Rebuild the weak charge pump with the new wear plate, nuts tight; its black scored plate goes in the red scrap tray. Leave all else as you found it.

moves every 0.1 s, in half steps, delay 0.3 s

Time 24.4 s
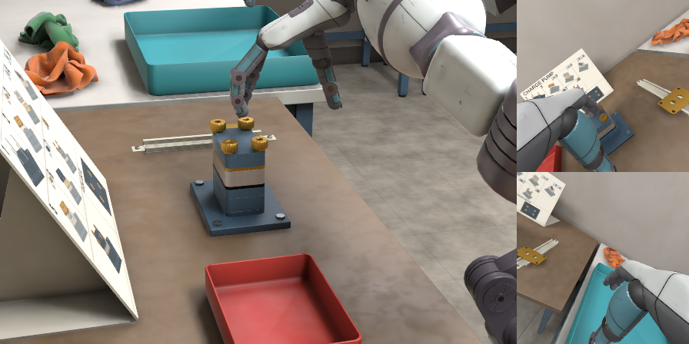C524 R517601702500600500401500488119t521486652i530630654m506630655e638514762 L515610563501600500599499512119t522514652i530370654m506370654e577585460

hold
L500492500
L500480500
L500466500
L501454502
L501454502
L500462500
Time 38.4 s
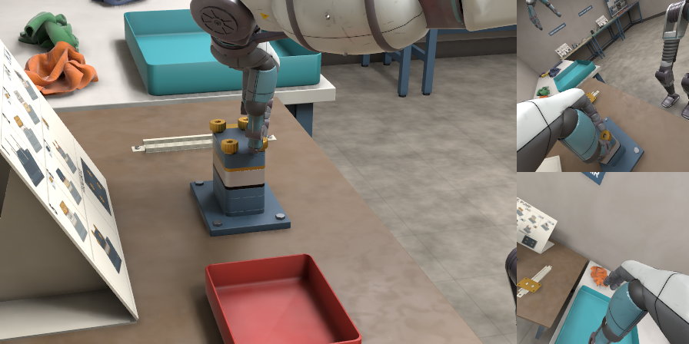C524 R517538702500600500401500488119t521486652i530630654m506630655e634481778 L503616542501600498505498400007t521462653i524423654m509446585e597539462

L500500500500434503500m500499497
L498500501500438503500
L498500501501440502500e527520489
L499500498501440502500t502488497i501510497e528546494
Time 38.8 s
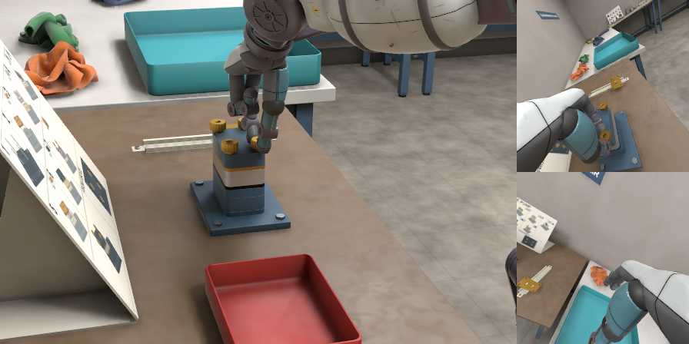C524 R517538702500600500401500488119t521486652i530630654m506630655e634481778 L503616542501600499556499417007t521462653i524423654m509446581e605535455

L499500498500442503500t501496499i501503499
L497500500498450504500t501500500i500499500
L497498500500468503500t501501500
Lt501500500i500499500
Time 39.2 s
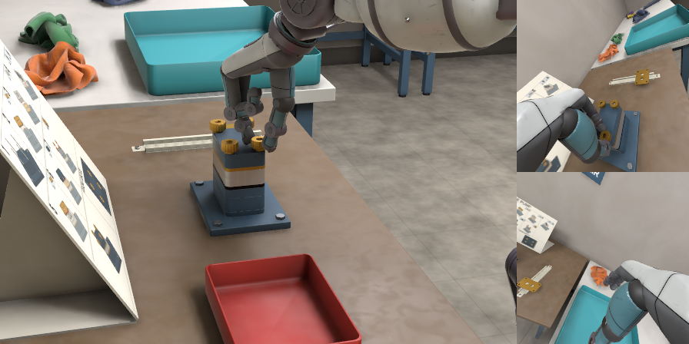C524 R517539702500600500401500488119t521486652i530630654m506630655e634481777 L504616542501600500586499448008t520463653i524423654m509445580e610540454

L497500500t501500500i500499500
L498502501498500501500t501501500i499497500
hold
L500500500t501501499
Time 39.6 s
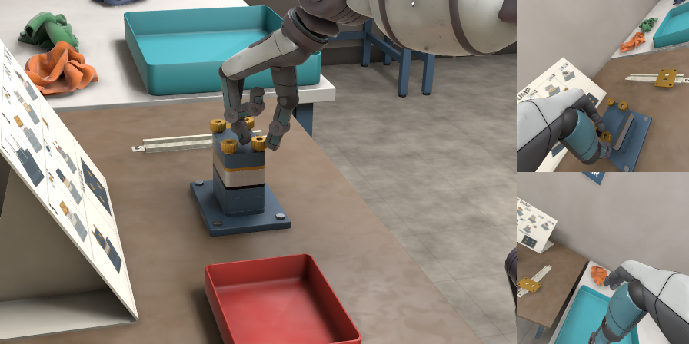C524 R517538702500600500401500488119t521486652i530630654m506630655e634481777 L503616542500600501594500466012t520466653i524422654m509445580e611542454

L499500498500504500500t501500499
L500502500500524500500
L501502502499546498500
L500500500500558500500e489470499
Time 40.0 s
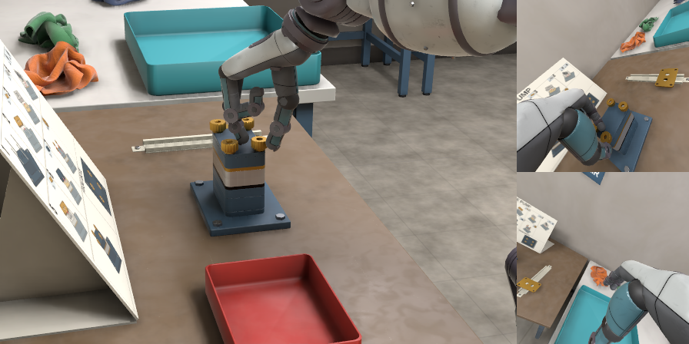C524 R517538702500600500401500488119t521486652i530630654m506630655e634481777 L503616542500600500594500465015t520468653i523420654m509445580e610542454

L500500500500562500500i500499500m500501504
L500500500502564499500m500501506
L500500503502566499500i500498501m500502506
L498498501502568499500m500502505
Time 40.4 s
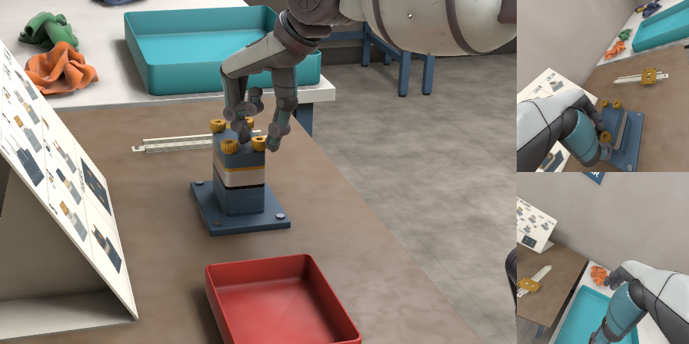C524 R517538702500600500401500488119t521486652i530630654m506630655e634481777 L503616542500600499581500442015t521467653i523420654m509445580e609539454

L500500500500570497500t501500501m500501504e468548530
L501500502500580497500
L502504503500590497500i500502500m500498505
L498498504499598498500t500497500i500506500
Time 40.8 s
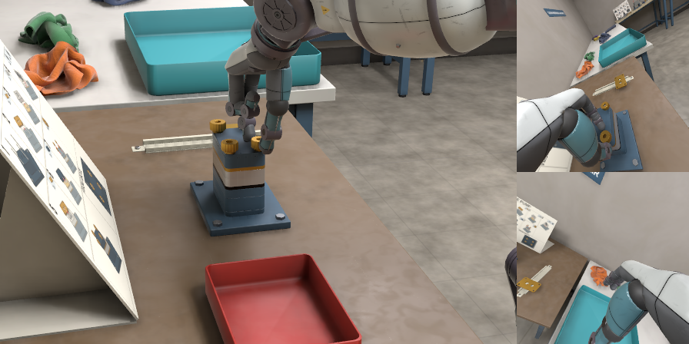C524 R517538702500600500401500488119t521486652i530630654m506630655e634481777 L503616542499600500541500409014t521467653i523417655m509448587e603542458

L501500504498600497500t500494500
L501500504498588497500i501506500e425500563
L501500502498570497500t499495500i500502500
L503500500498544497500t500495498i501507498m500500499
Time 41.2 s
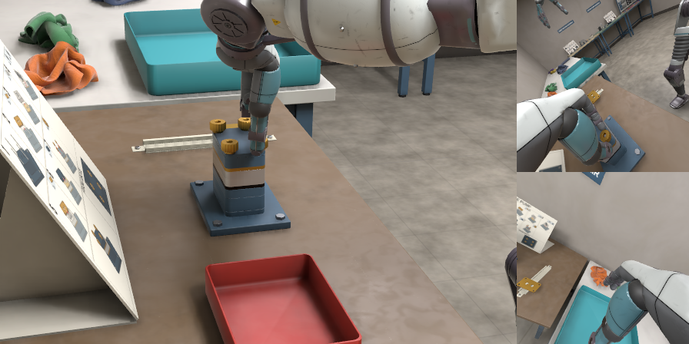C524 R517538702500600500401500488119t521486652i530630654m506630655e634481777 L504616542498600501478500402012t522466653i523421655m509446592e590548469

L503502500t500490497i502513496m500500496
L500500500499490498500t501483495i503518494
L500500500499468498500t502485496i503515495m500500496
L500498497500446500500t501490497i501509497m500500496e542496463
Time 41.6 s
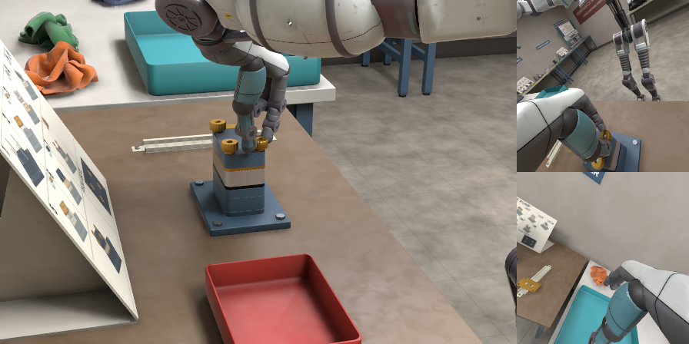C524 R517539702500600500401500488119t521486652i530630654m506630655e634481777 L504616543499600501441500419009t521464654i523422655m509446593e583547475

L499500498500428500500t502490497i501510497m500500496
L500498497501416502500t503488497i501511497m500500496
L500498497501412502500t503487497i502514496m500500496e571492442
L500498497501412502500t503485496i502515495m500500496
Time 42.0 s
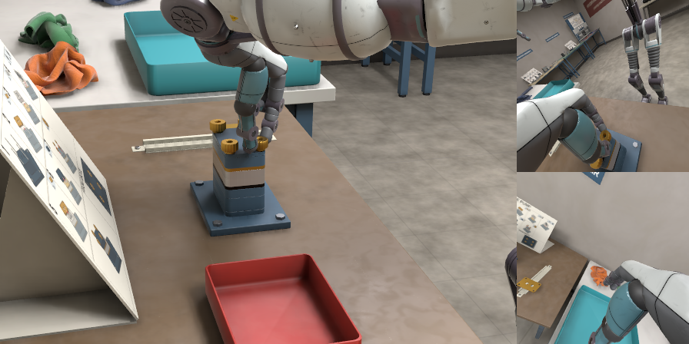C524 R517539702500600500401500488119t521486652i530630654m506630655e634481777 L504616543500600500457500410008t520463653i524424655m509445587e586548472

L500500497502414503500t503484496i503516495m500500496
L500498497502420503500m500499497
L500498497502426503500e544478468
L499500498502432503500
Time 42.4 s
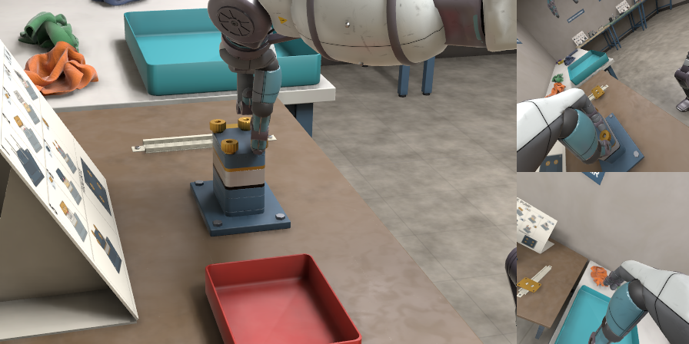C524 R517539702500600499401500488119t521486652i530630654m506630655e634481777 L503616542501600499524499403008t521463653i524424655m509445581e602545459

L500500500500432503500e536520487
L502498499500432503500t503486496i501514495e537556499
L500500497500436503500t501493498i500506498e529558505
L500500497500446503500t501500500i501500500
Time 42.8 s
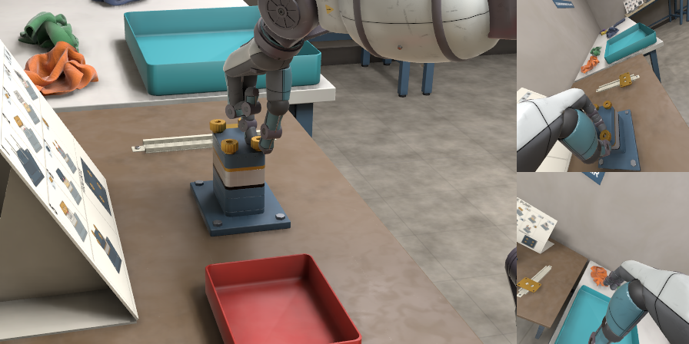C524 R517538702500600500401500488119t521486652i530630654m506630655e634481777 L503616542501600500569499428008t521463653i525424655m509444579e610544455

L499498498500464503500t500501500i501500500
Li500499500
L500500500498496501500t500500499
Lt500501500i500498500
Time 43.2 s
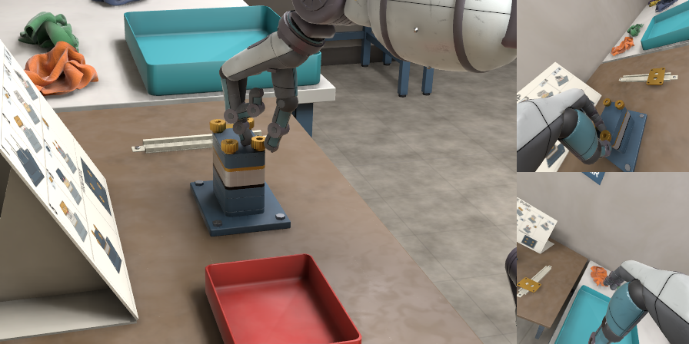C524 R517538702500600500401500488119t521486652i530630654m506630655e634481777 L504616542500600500593500462010t521464653i524423655m509444579e614552456

Lt500503500i500496500
Lt500504500
L500500503500518500500t500502500i499497500m500501503
L500502503499544498500t500499500i499498500m500501507
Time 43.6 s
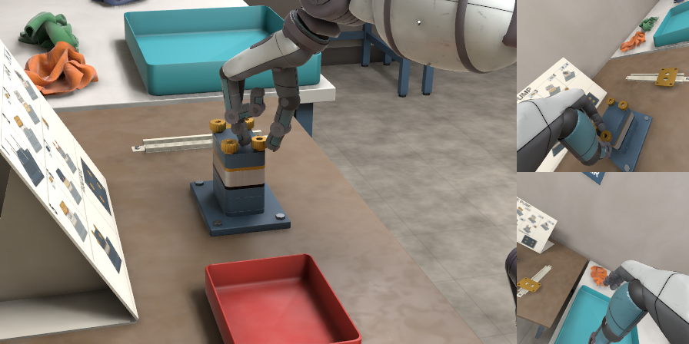C524 R517538702500600500401500488119t521486652i530630654m506630655e634481777 L503616541499600500594500466012t521466653i524422655m509444579e614552456

L500500500499562498500m500502509e486468495
L498498501502568499500t501499500m500500509
L498498501502568499500m500500503
L500500503502572499500m499500503
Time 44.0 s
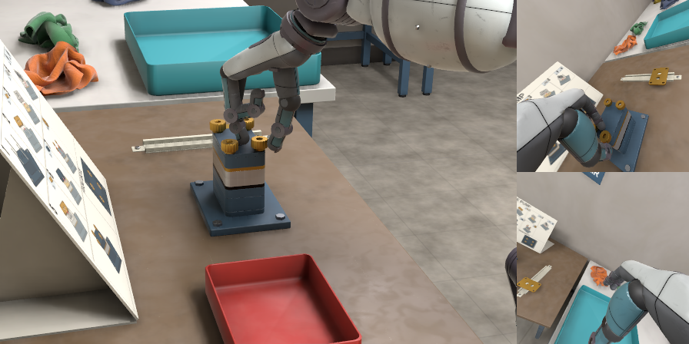C524 R517538702500600500401500488119t521486652i530630654m506630655e634481777 L504616542500600499585500448016t521468653i523417655m509446584e613549455

L498500501502574499500m499500503
L500500503502578499500
L500500503500586497500
L500498503500596497500i500501500
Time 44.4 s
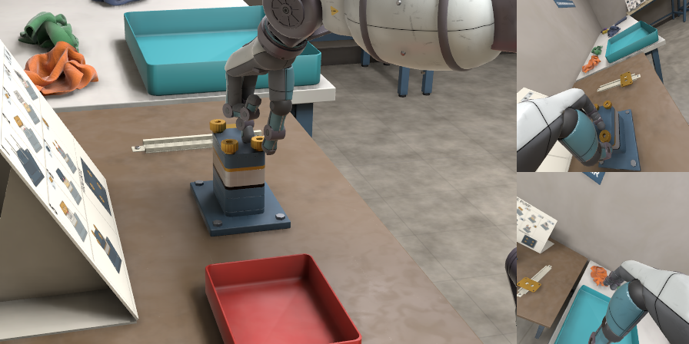C524 R517538702500600500401500488119t521486652i530630654m506630655e634481777 L504616542499600499550500414015t521467653i523417655m509446591e607549458

L501500504500602497500t500496500i500504500
L501500504499606498500i500505500
L501498504498596497500t500496500i500505500e417494567
L501498504498580497500t500496500i501505500
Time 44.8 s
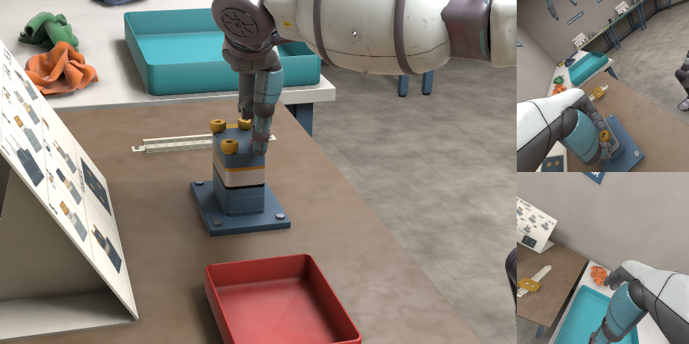C524 R517538702500600500401500488119t521486652i530630654m506630655e634481777 L504616542499600501490500401015t522467653i523417655m508446593e594553468

L501498502498550497500t500501500i501506500
Lt500496499i501505499
L500498500497492500500t500489497i501509497m500500497
L499500498497470500500t501483495i502514494m501501496
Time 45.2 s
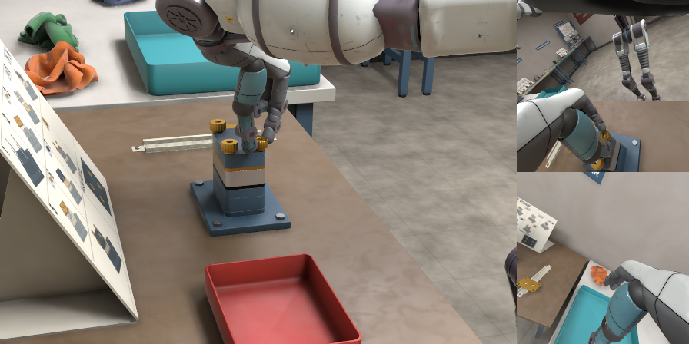C524 R517539702500600500401500488119t521486652i530630654m506630655e634481777 L504616543499600501438500422010t522465653i524422655m508446593e583552477

L499500498499444498500t501483495i502515495m501500496e539500465
L499498498500424500500t503483496i502516495m500500496
L500498497501412502500m500500496
L500498497502408503500m500500496e579500439
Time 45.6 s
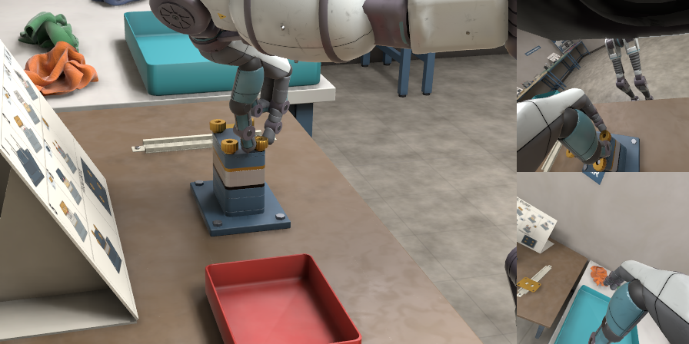C524 R517539702500600500401500488119t521486652i530630654m506630655e634481777 L504616543500600500438500422008t521463653i524424655m508446590e583552478

L499498496502406503500m500500496
L499498496502406503500
L500498497502412503500m500500496e564484453
L500498497502420503500
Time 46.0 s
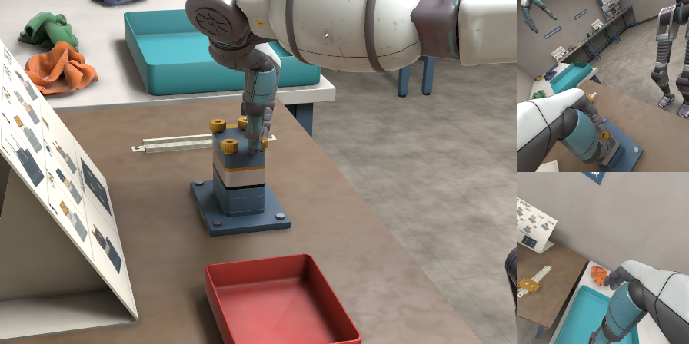C524 R517539702500600499401500488119t521486652i530630654m506630655e634481778 L504616543501600499491499400007t520463653i524424655m509446585e595552467

L500498497502426503500
L500498500502426503500t504484496m500499498e543524487
L500500500500426503500t503486496i502515495m500499499e541558501
L502500499500432503500t501493498i501506498e532560508
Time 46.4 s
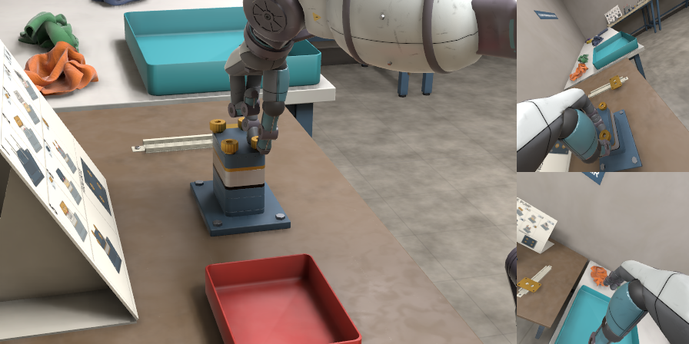C524 R517539702500600500401500488119t521486652i530630654m506630655e634481777 L503616542501600499557499418007t521462653i524423655m509446580e609549457

L500498497500442503500t500499500i500499500m500501501
L499498498500462503500t500501500
L498498501500482503500
Lt500501500i500499500
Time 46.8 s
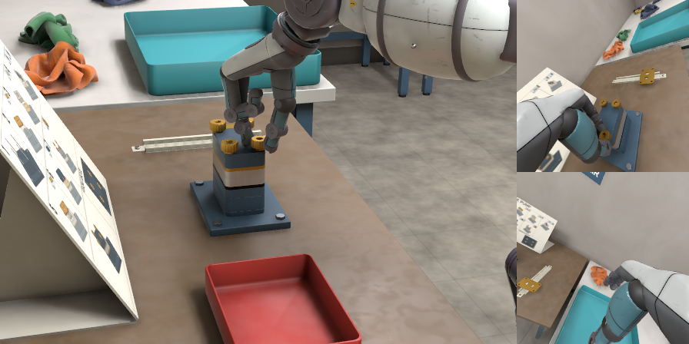C524 R517538702500600500401500488119t521486652i530630654m506630655e634481777 L504616542501600500586499450008t521463653i523423655m509445579e615557457

L500500500t500501500i499498500
Lt500504500i499495500
Li500496500
Lt501502500i500497500m500500503
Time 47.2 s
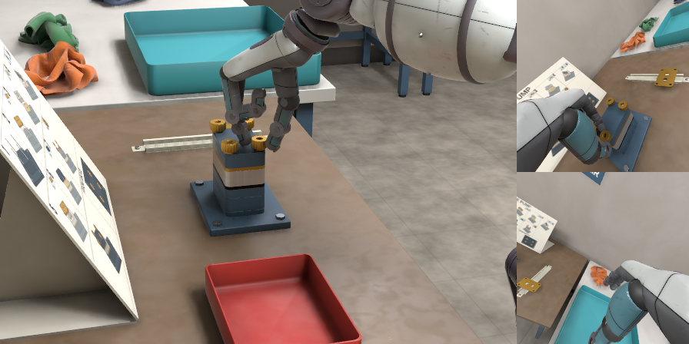C524 R517538702500600500401500488119t521486652i530630654m506630655e634481777 L504616542500600500594500466011t520465653i523422655m509446580e616560458

Lt501499500i500499500m500500508
L500500500500518500500
L501500502499544498500
L498500501499562498500m500500503e485468494
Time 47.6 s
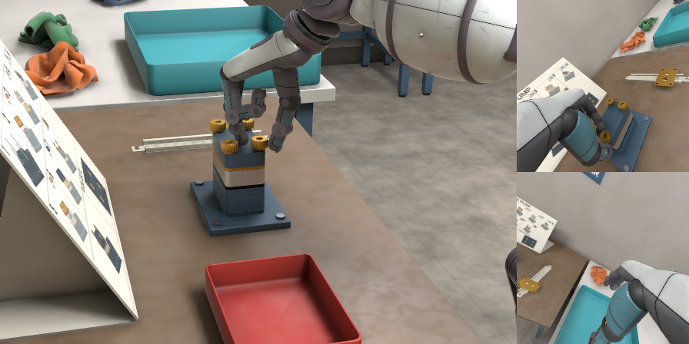C524 R517538702500600500401500488119t521486652i530630654m506630655e634481777 L504616542500600500594500466016t521469653i523417655m509446582e616560458

L498500501500570500500m500500503
L498500501502574499500
L500502503502576499500m500500503
L500500503502578499500
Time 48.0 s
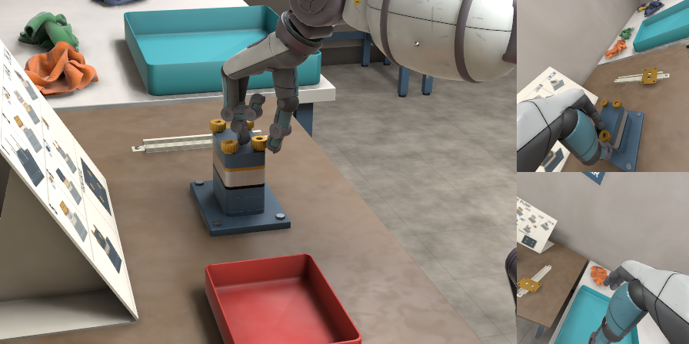C524 R517538702500600500401500488119t521486652i530630654m506630655e634481777 L504616542500600499578500438015t521467653i523417655m509446589e613555457

L500498503500582497500m499499502
L500500503500592497500e427506546
L501500504500604497500t500497500i500503500
L501500504500608497500t500494500i500505500
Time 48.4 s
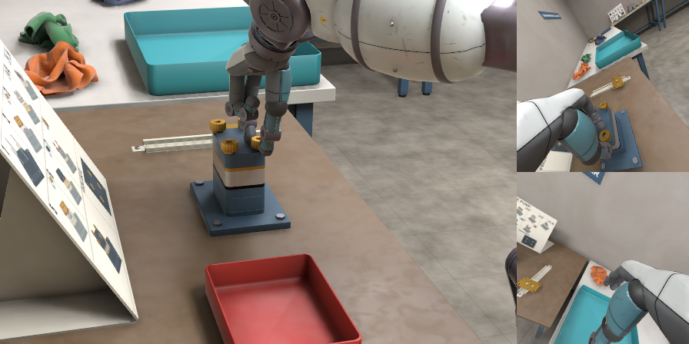C524 R517538702500600500401500488119t521486652i530630654m506630655e634481777 L504616542499600500535500406015t521467653i523417655m509446592e605556462

L501498504498604497500i500506500e408492571
L502498503498590497500t500499500i500506500
L502496503498568497500t500498499i500502499
L501500502498538497500t500492498i501507498m500500499
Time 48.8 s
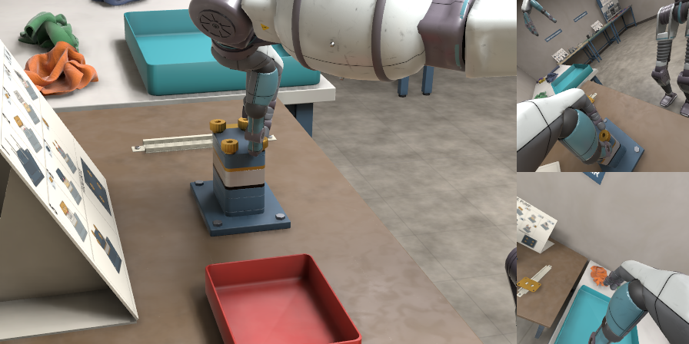C524 R517538702500600500401500488119t521486652i530630654m506630655e634481777 L504616543498600501473501404012t521465653i523419655m508446593e593557471

L500500500496510498500t501485496i502512496m501501496
L500500500499482498500t501481495i502515496
L500500500499460498500i502515495m500500496e526500475
L502500499500436500500t502482495m500500496
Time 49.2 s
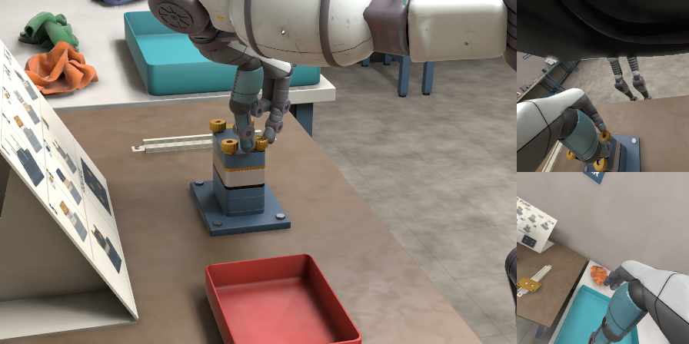C524 R517539702500600500401500488119t521486652i530630654m506630655e634481777 L504616543499600501431500428009t522464653i523423655m508445592e582555480

L500500500500418500500m500500496
L500500497501410502500t503483495m500500496
L499500498501408502500e579498439
L500498497502408503500m500500496
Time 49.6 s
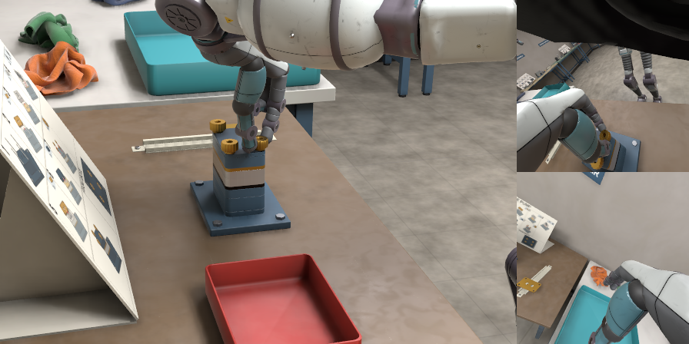C524 R517538702500600500401500488119t521486652i530630654m506630655e634481777 L504616543500600499452500412007t520463653i524424654m509446587e587556476

L500498497502408503500
L500498497502412503500m500500497
L499500498502416503500t504483495m500499498
L500500500502420503500e552526485
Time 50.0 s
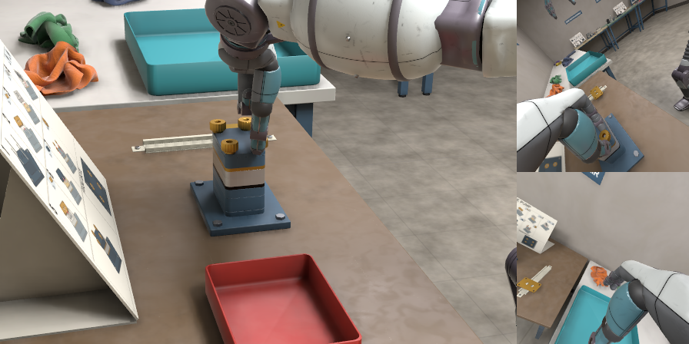C524 R517539702500600499401500488119t521486652i530630654m506630655e634481777 L503616542501600499514499401007t520463653i524423654m509446583e601556464

L500500500501420504500e549564505
L502500499500426503500t501491498i501507498e538572513
L500500497500436503500t500499500i500499500
L499498498500456503500t500501500m500501500
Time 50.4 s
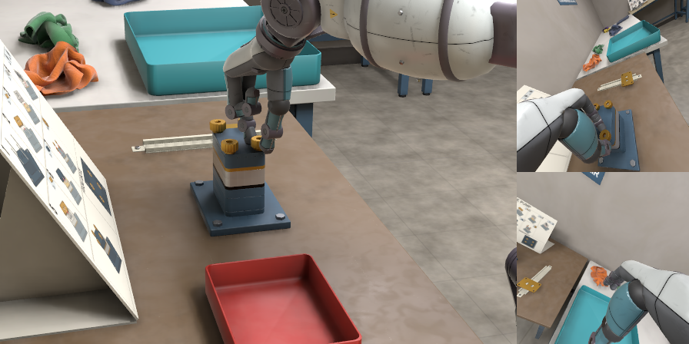C524 R517538702500600500401500488119t521486652i530630654m506630655e634481777 L503616542501600500568499427008t521463653i524424654m509445580e612556458

hold
L500500500498494501500t501500500i500499500
L500502500t501500500
Lt500503500i499496500
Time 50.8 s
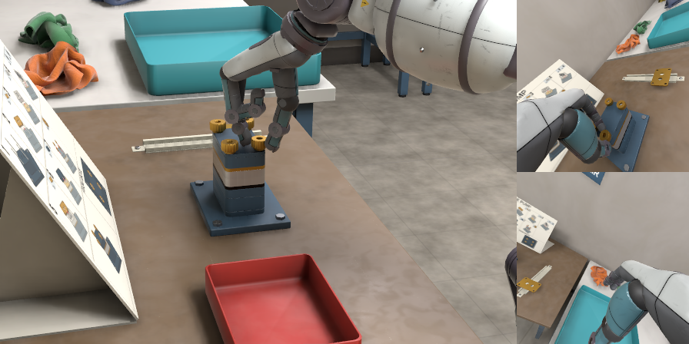C524 R517538702500600500401500488119t521486652i530630654m506630655e634481777 L504616542500600501594500465010t520465653i524422655m509445580e618567460

Li499497500
hold
L500500500500504500500i500499500m500500506
L500500500499526498500t501500500i500499500m500500507
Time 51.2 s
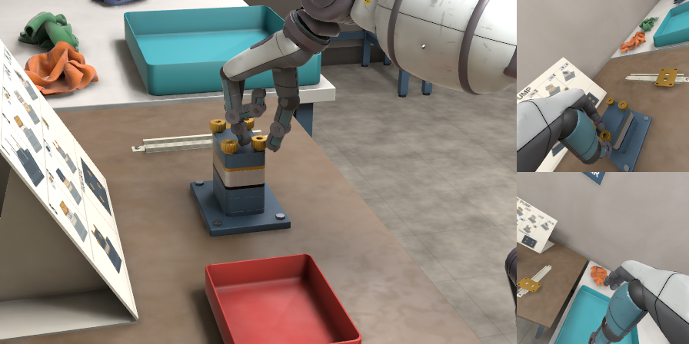C524 R517538702500600500401500488119t521486652i530630654m506630655e634481777 L504616542500600500594500466013t521467653i523419655m509446580e618567460

L500500500499550498500i500499500m500500508
L498500501500566500500m500500503e484466492
L498500501502574499500m500500503
L498498501502578499500m500500503
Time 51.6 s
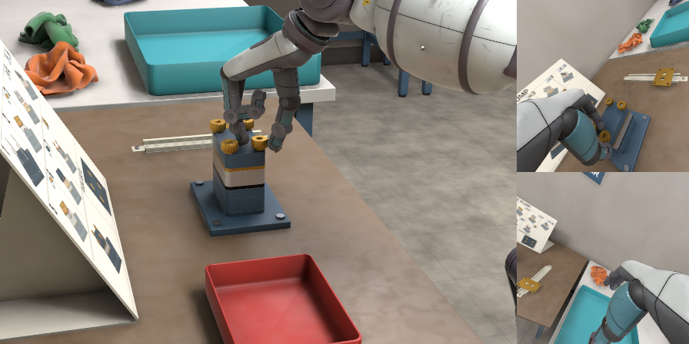C524 R517538702500600500401500488119t521486652i530630654m506630655e634481777 L504616542500600499589500455015t521468653i523417655m509446586e617565460

L501502504502582499500
L498500504502586499500m500500503
L498498504500592497500
L500500503500600497500t500498500m500499502
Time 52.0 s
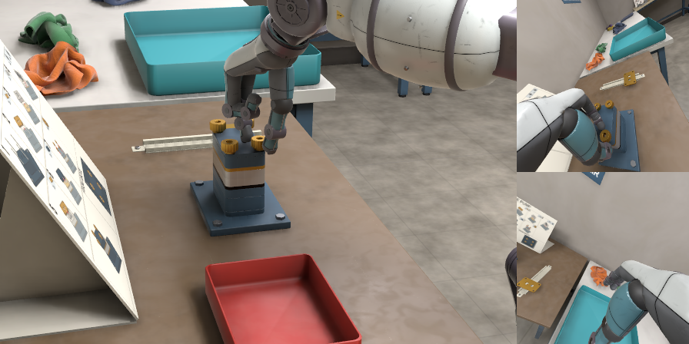C524 R517538702500600500401500488119t521486652i530630654m506630655e634481777 L504616542499600499555500416016t521468653i523417655m509446590e611562461

L501500504500606497500t500495500i500503500
L501500504499608498500t500494500i500504500e405486566
L501498504498596497500t500495500i500504500
L502498503498580497500t500500499i501504500
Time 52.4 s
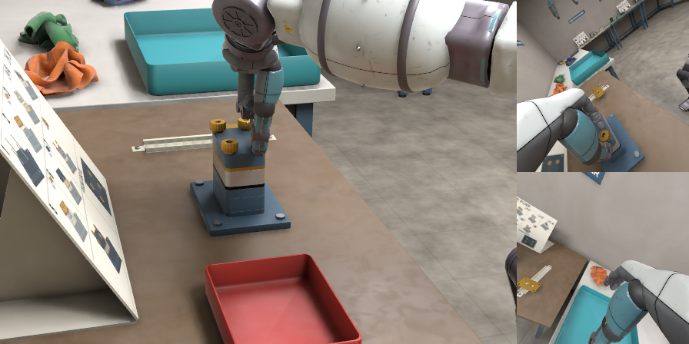C524 R517538702500600500401500488119t521486652i530630654m506630655e634481777 L504616542499600500500500400015t521467653i523417655m509446592e600563468

L502498503498550497500i501504500
L501498502498522497500t500494499i500503499
L500498500496492498500t501487498i501507498m500500497
L500500500499470498500t502481496i502513496m500501496
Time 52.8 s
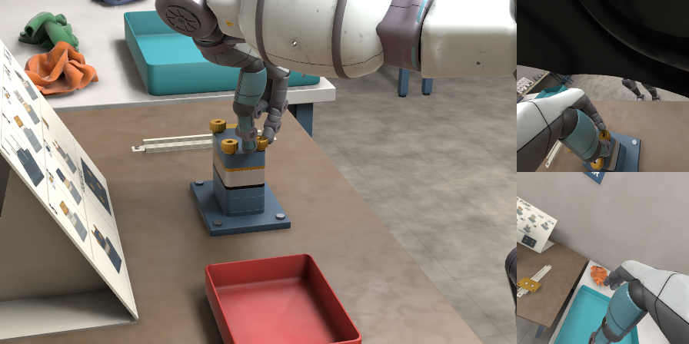C524 R517539702500600500401500488119t521486652i530630654m506630655e634481777 L504616543499600502434500425011t521465653i524422655m509445593e583560481

L500500500500444500500t501481495i502514496m500501496e540506464
L500500500500424500500t502481495m500500496
L500500500501412502500m500500496
L499500498501408502500t503482495m500500496
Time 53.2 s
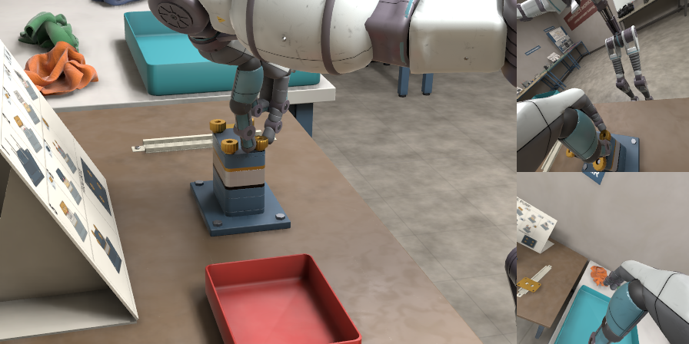C524 R517539702500600500401500488119t521486652i530630654m506630655e634481777 L504616543500600500441500419007t521463653i524423654m509446590e586561479

L499500498502406503500t504482495m500500496e581500442
L499500498502406503500
L502500499502410503500m500500496
L502500499502414503500
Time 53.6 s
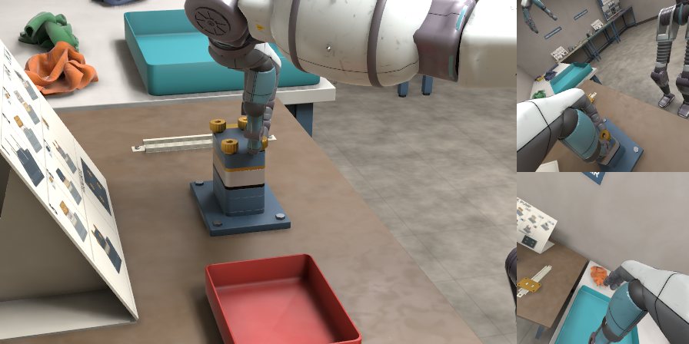C524 R517538702500600500401500488119t521486652i530630654m506630655e634481778 L503616543501600499491499400007t520462653i524423655m509446585e597563471

L500500500502416503500e557524481
L500500500501416504500m500499498e553564507
L500500500500420503500t502489497i502509497m500499499e546584523
L500500500500432503500t500498500i500501500m500500501
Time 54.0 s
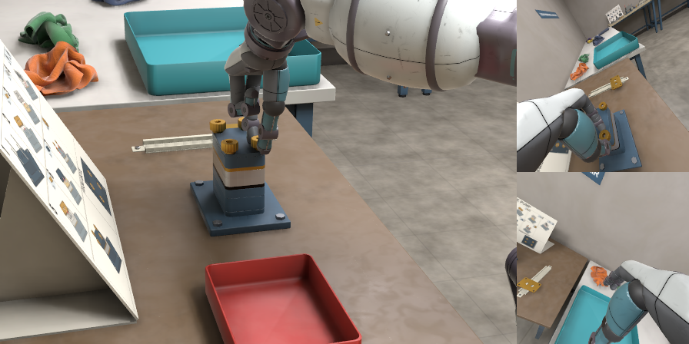C524 R517538702500600499401500488119t521486652i530630654m506630655e634481778 L503616542501600499553499415007t521462653i524423655m509446581e610561461

L500500500500450503500t500501500i500499500
L500498500500474503500
Lt501500500i500499500
Lt501500500
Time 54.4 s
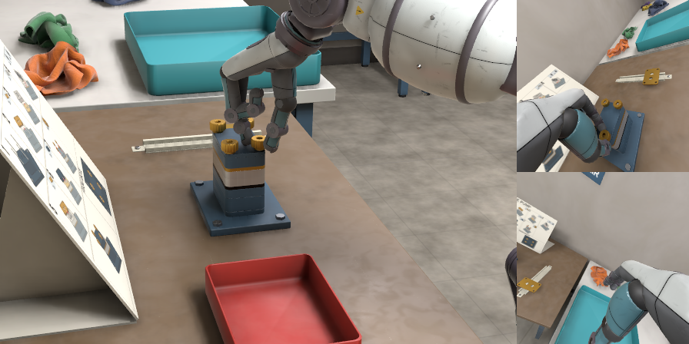C524 R517538702500600500401500488119t521486652i530630654m506630655e634481777 L504616542501600501591500459009t520464654i524422655m509445580e619575464

L498500501498500501500t501503500i499496500
Lt501504499i499496500m500500503
Lm500500507
Lt501501500m500500508
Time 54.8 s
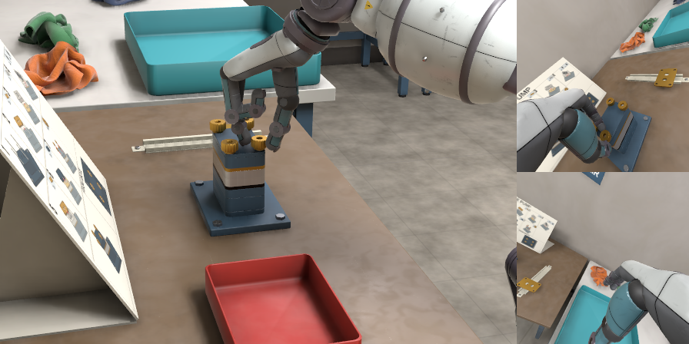C524 R517538702500600500401500488119t521486652i530630654m506630655e634481777 L504616542500600501594500465011t520465654i524421655m509445581e620575464

L500502500499510498500m499499505
L500502500499532498500t500499500m499500503
L500500500500556500500m500500503
L498498501500572500500e479466489
